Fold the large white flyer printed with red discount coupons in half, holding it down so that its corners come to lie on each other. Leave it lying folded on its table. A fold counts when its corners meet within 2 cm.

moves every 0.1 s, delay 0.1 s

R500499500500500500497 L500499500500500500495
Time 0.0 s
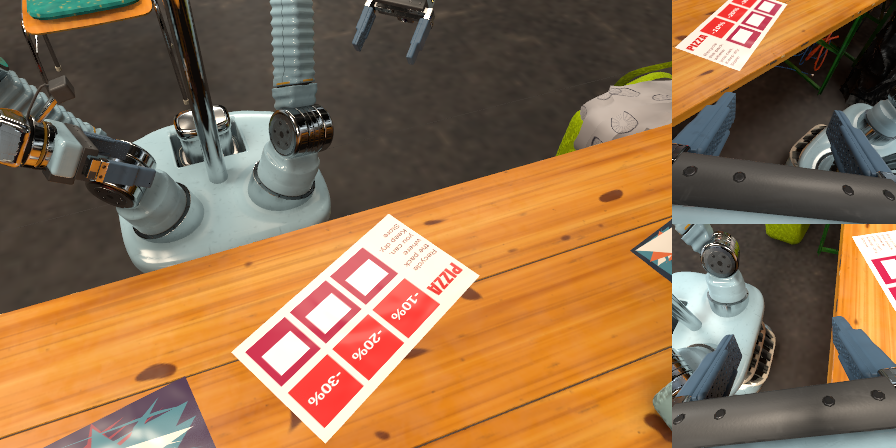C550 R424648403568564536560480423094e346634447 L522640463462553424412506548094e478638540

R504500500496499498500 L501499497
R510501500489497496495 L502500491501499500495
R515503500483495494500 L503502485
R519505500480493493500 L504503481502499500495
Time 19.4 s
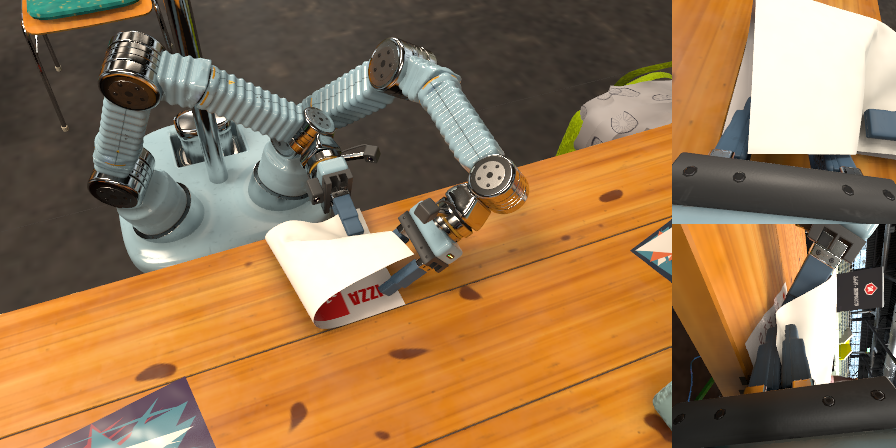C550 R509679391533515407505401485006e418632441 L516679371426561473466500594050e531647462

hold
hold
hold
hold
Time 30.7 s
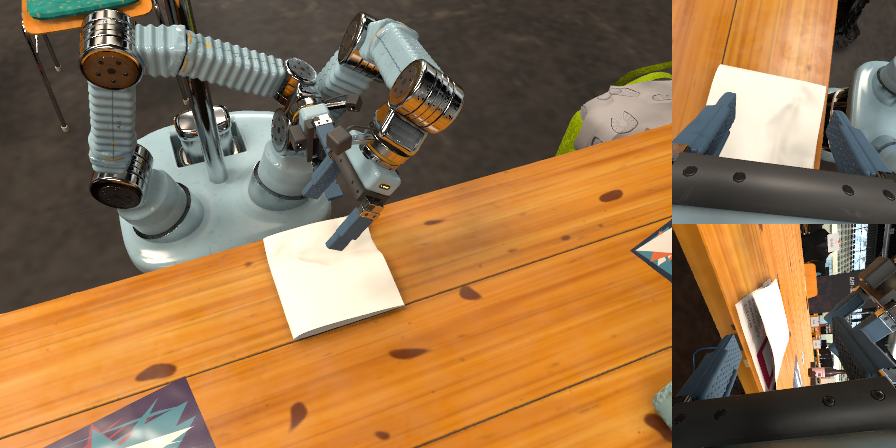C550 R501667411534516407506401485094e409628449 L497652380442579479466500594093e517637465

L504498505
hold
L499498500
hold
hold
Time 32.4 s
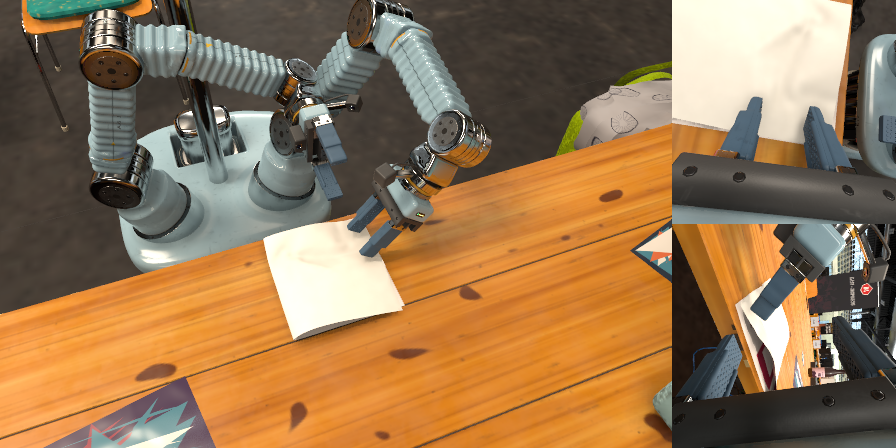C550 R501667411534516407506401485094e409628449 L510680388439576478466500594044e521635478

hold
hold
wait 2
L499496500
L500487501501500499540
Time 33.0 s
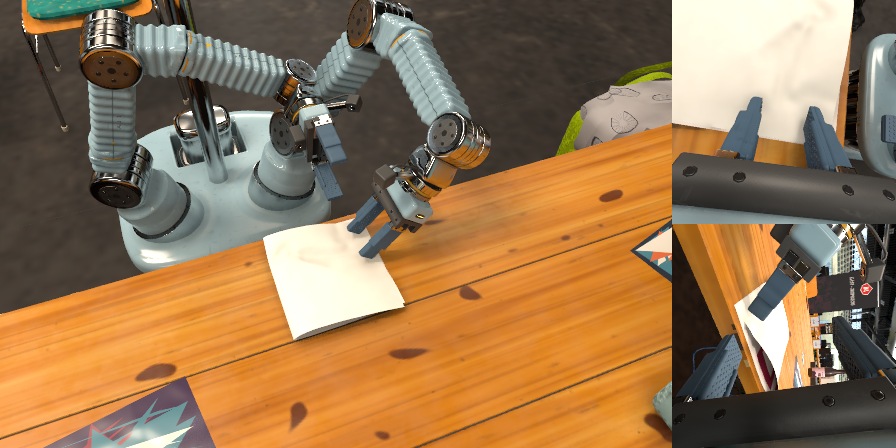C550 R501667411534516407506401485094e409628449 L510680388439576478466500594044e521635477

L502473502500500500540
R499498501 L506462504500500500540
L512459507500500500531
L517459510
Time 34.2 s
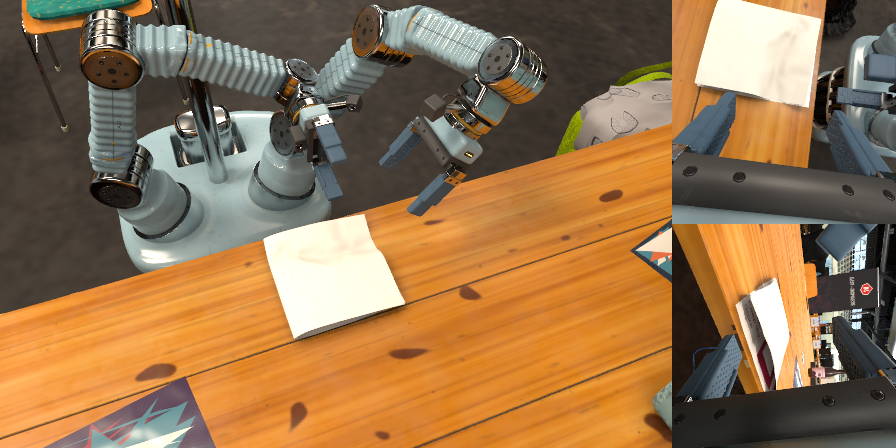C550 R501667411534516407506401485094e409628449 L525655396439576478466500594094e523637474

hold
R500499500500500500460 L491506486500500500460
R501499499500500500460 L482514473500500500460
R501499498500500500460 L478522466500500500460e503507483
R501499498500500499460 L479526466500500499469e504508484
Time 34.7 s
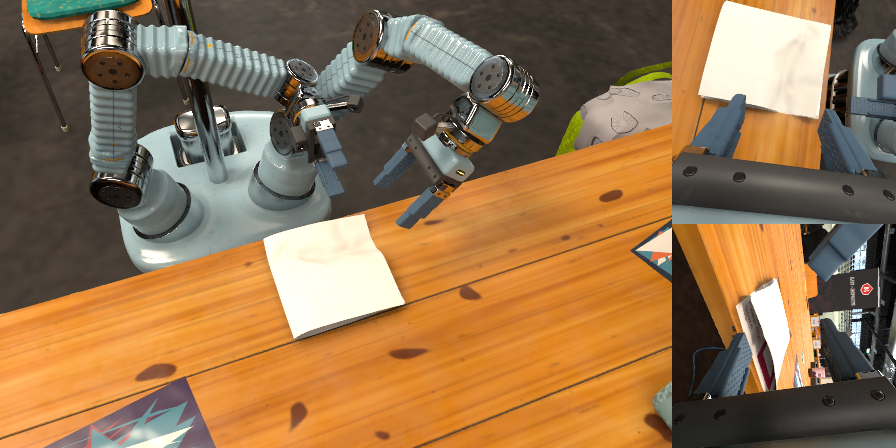C550 R502667411534516407506401485057e409628449 L519660386439576479466499594061e523639469

R501499498500500499460 L482531472e503506488
R501499498500500500471 L486532480
R501499499 L491530489
L496525495499499500500
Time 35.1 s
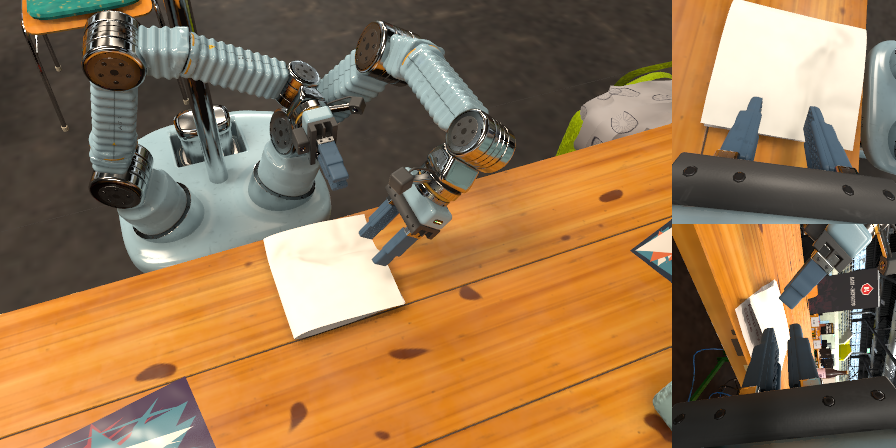C550 R503667410534516407506401485014e410628448 L513674377440577479466499594044e525641465

R500499500 L498518498
L499511500
L499507501
L499503501
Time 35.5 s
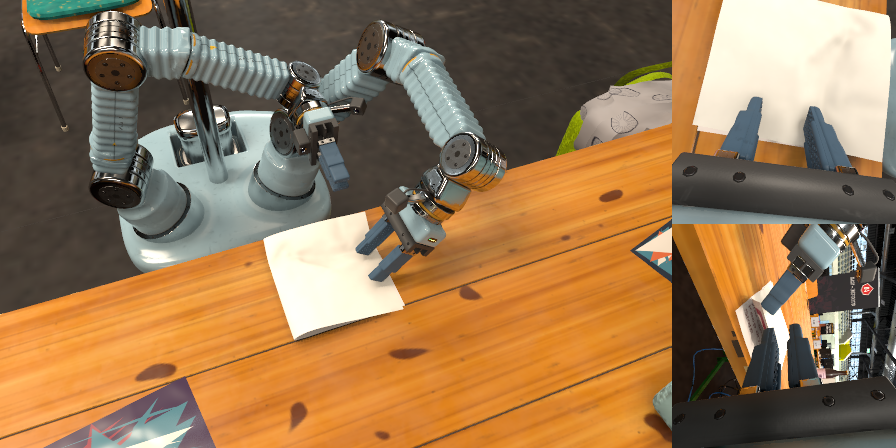C550 R503667410534516407506401485014e410628448 L513680377440576478465500594044e525641466

L497502506
L495502513
L492502521
L490502526
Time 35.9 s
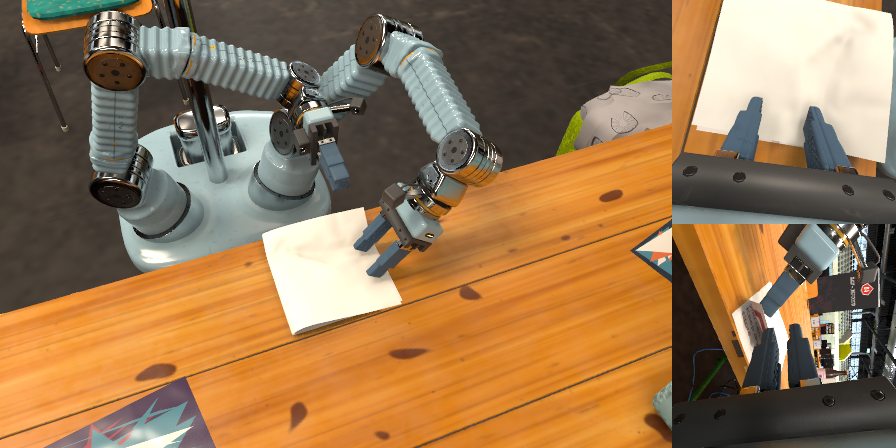C550 R503667410534516407506401485014e410628448 L511680381439576477465500594044e524638471

L488502529
L489502528
L491502522
L493502516
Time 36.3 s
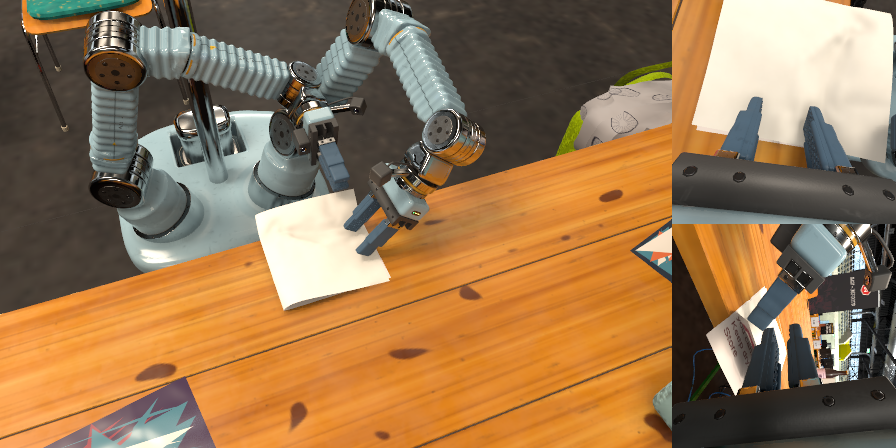C550 R503667410534516407506401485014e410628448 L508680391440576477465500594044e519634481

L496502509
hold
hold
R499509500
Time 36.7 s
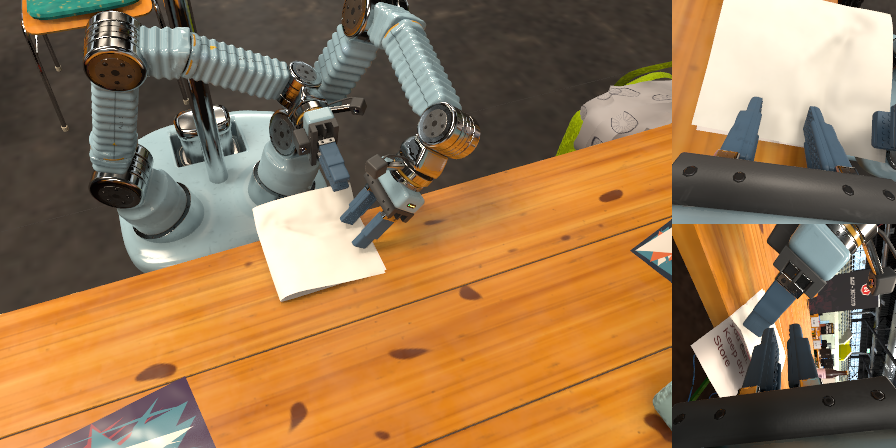C550 R503667410534516407506401485014e410628448 L507680393439576477465500594044e519633483

R500520500
R500525500
R499523501
R499521501
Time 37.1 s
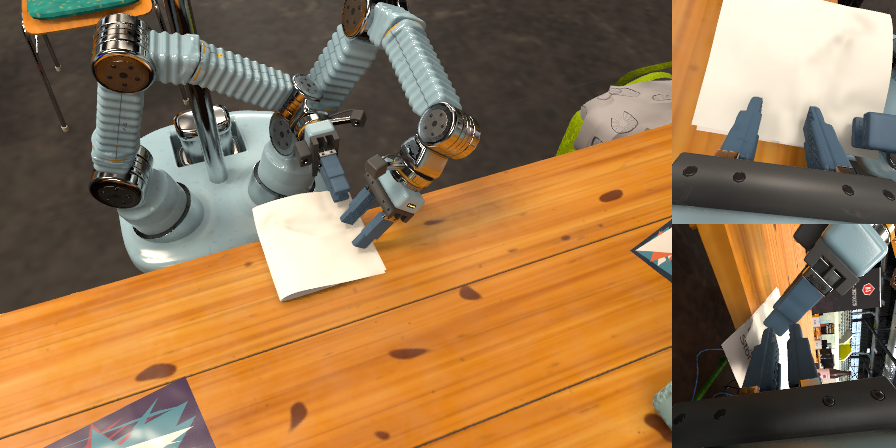C550 R503677409534516407506401485014e415629448 L507680393439576477465500594044e519633483

R499517501
R499513500
R499509500
hold
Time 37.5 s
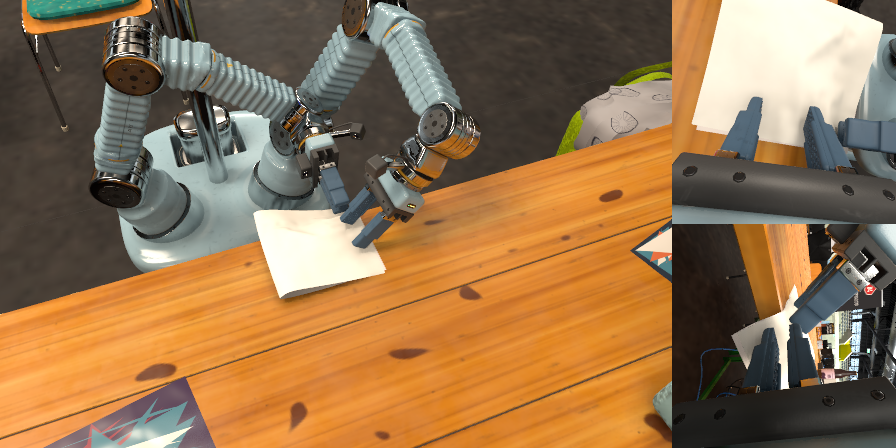C550 R503683410534516407506401485014e418631448 L507680393439576477465500594044e519633483

hold
R499499501
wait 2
R499492501
R499484501
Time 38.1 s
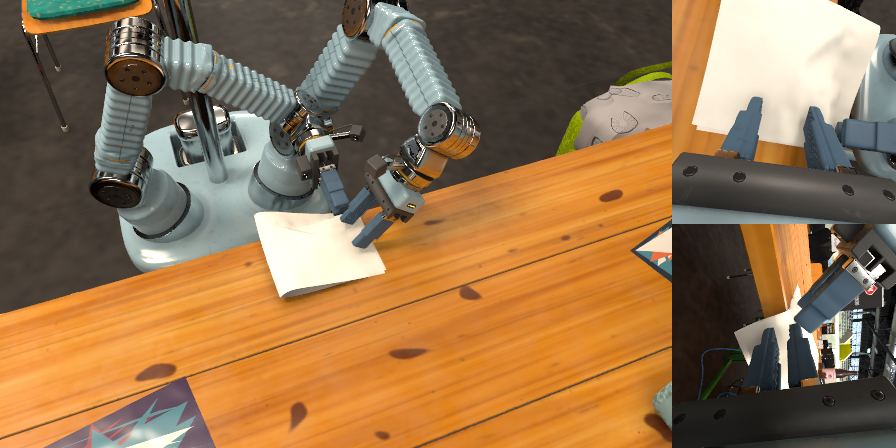C550 R503683410534516407506401485014e418630448 L507680393439576477465500594044e519633483

R498475502
R498470503
R497471505
R497474507
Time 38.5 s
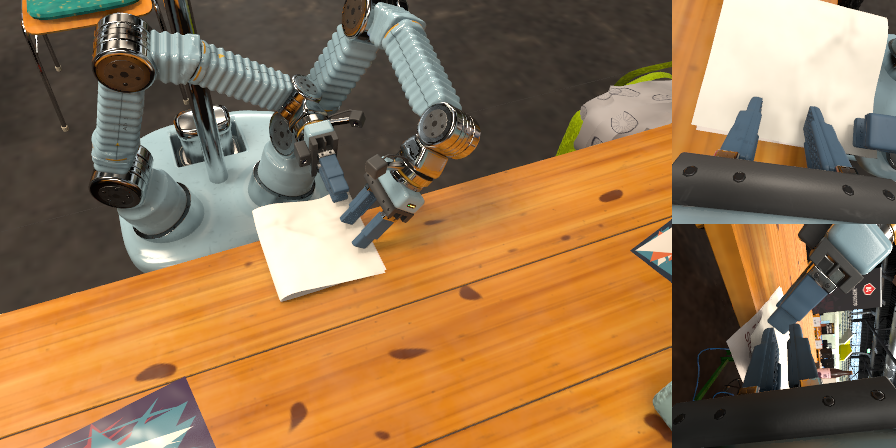C550 R503673411534516407506401485014e412628449 L507680393439576477465500594044e519633483

R497480507
R498486505
R498492503
hold
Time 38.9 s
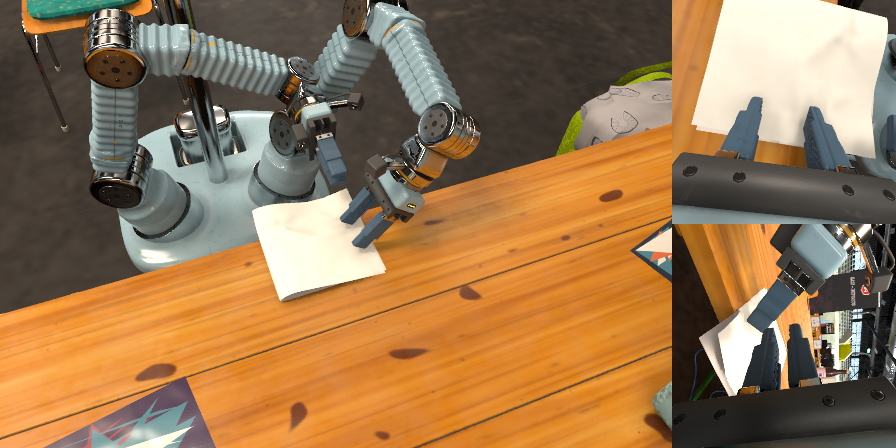C550 R502667413534516407506401485014e410628450 L507680393439576477465500594044e519633483

hold
hold
L501502496
L504502489
L507502480
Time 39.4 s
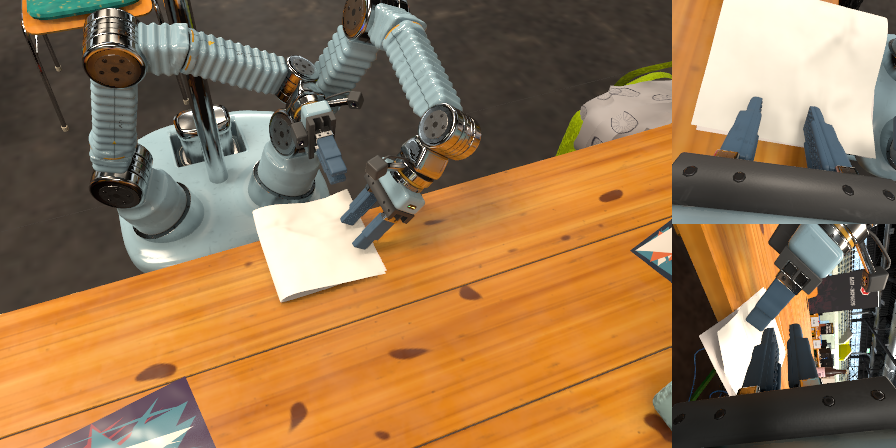C550 R502667413534516407506401485014e410628450 L508680391439576478465500594044e520634481

L509502473
L510502470
R499499500 L510502470
L508502476
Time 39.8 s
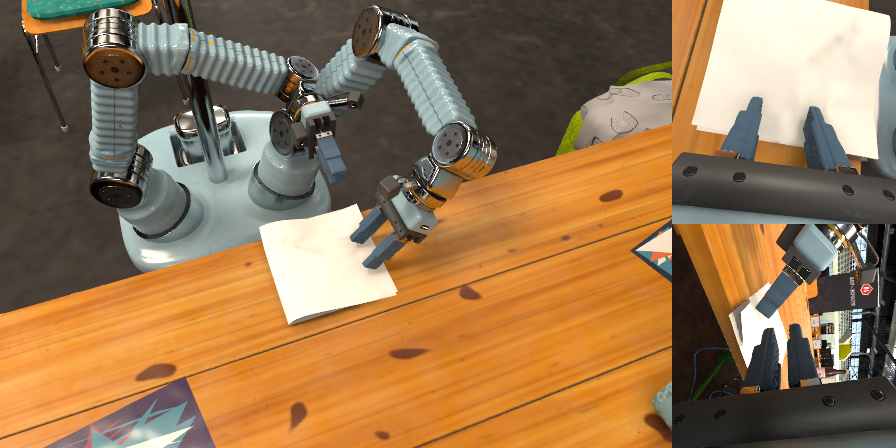C550 R502667413534516407506401485014e410628450 L512680380439576478466500594044e524639469

L505502483
L502502491
hold
hold
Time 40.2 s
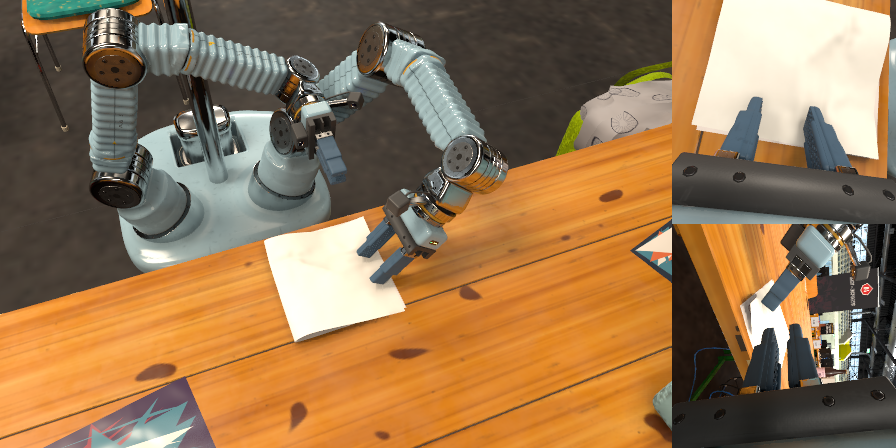C550 R502667413534516407506401485014e410628450 L513680376439576478466500594044e525641465

hold
R499495501500500500540 L500495499
R499493501500500500540 L499489499
R499494501500500500540 L498489500e504504499
R499496501500500499540 Le509506501
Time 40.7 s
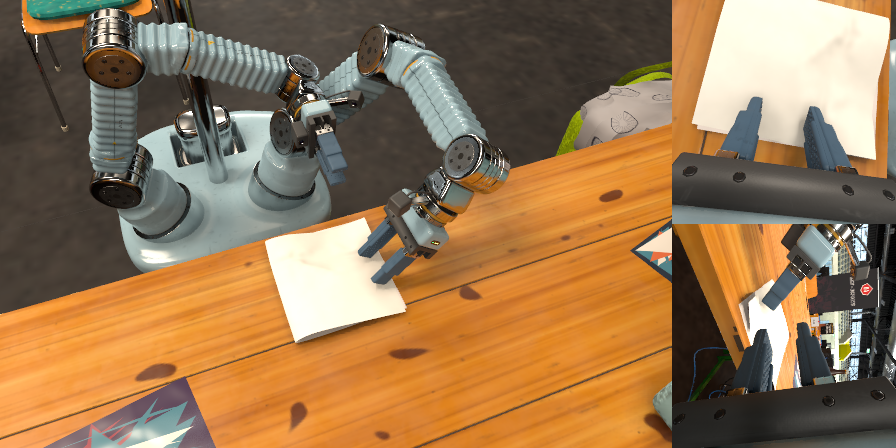C550 R502665413534516407506401485042e409628450 L513678375440577478466500594044e525642464

R499498501500500500540 Le511507501
R499499501500500500530 Le510506501
R499498501 L500493501500500500540
R498493501 L503479504500500500540e504503498
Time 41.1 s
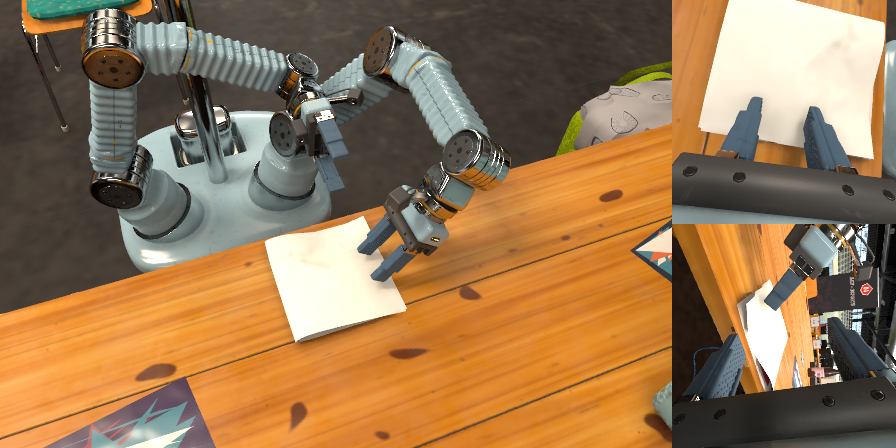C550 R502665413534516407506401485094e409628450 L514677375440577478465500594044e529644465

R498488502 L506464507500500500540
R498488503 L512458512500500500533
R498490503 L516460515
R498491502 L520468518
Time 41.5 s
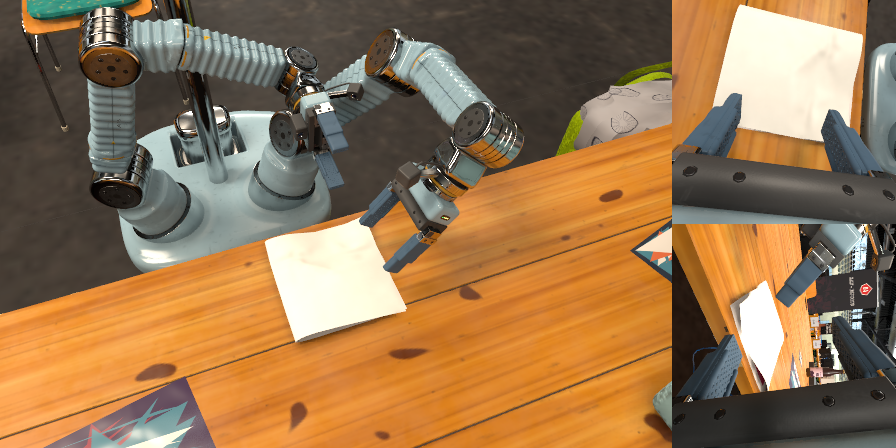C550 R502662414534516407506401485094e407627450 L518663379440577478465500594094e529644463

R499493501 L521476518
R499496501 L518485516
L512491512
L505495507
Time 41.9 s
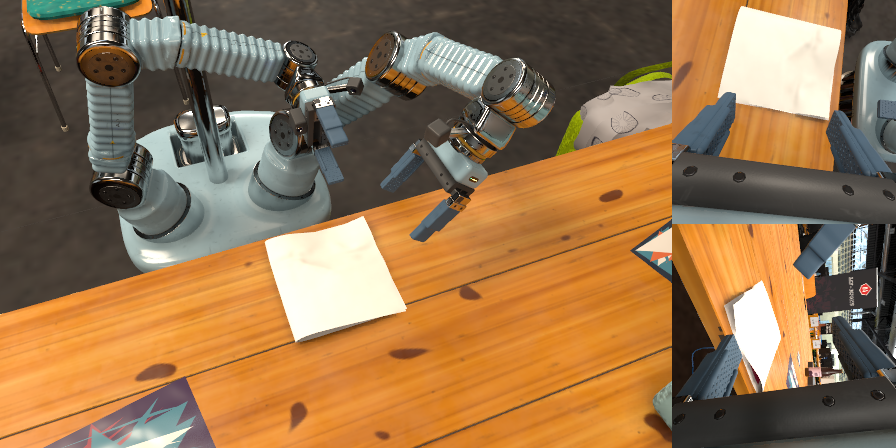C550 R501660414534516407506401485094e407627450 L526655385440576478465500594094e530645463

L501498503
hold
hold
hold
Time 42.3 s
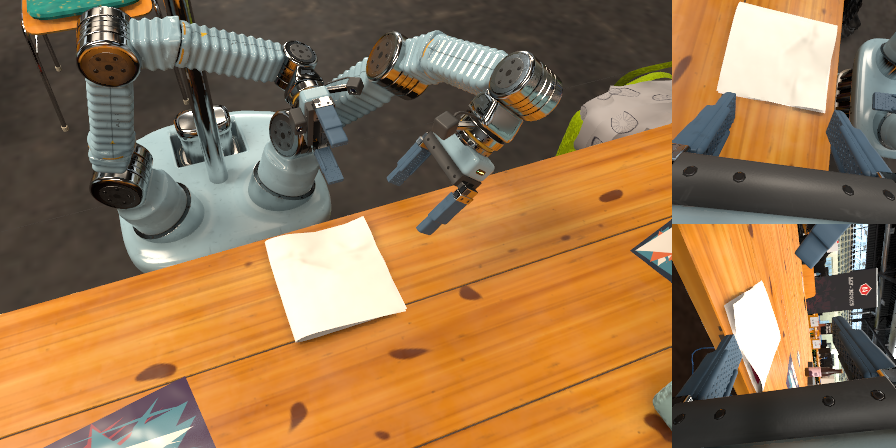C550 R501660414534516407506401485094e407627450 L527654386440577478465500594094e530645463

hold
hold
hold
hold
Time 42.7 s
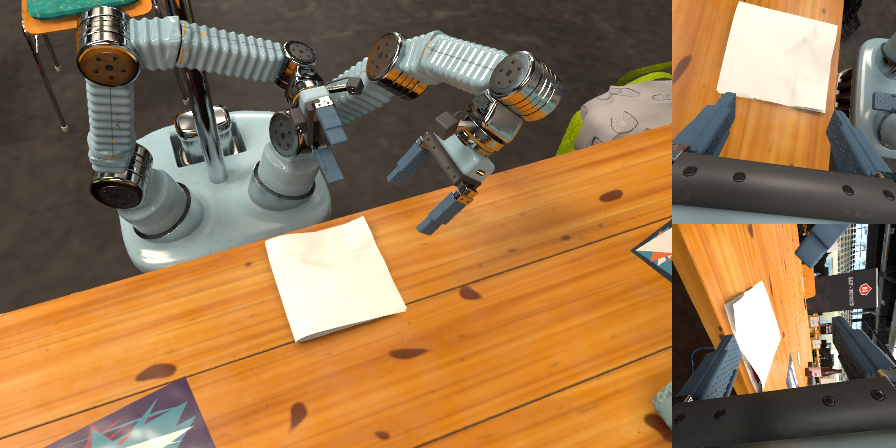C550 R501660414534516407506401485094e407627450 L527654386440577478465500594094e530645463

hold
hold
hold
hold
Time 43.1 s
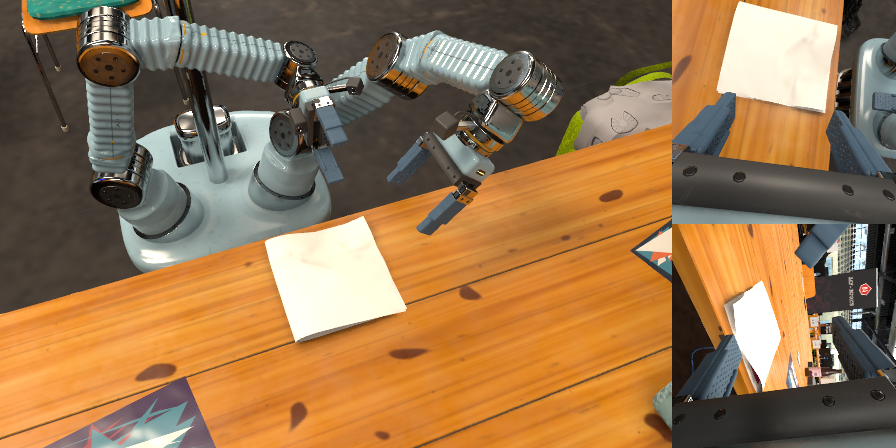C550 R501660414534516407506401485094e407627450 L527654386440577478465500594094e530645463

done
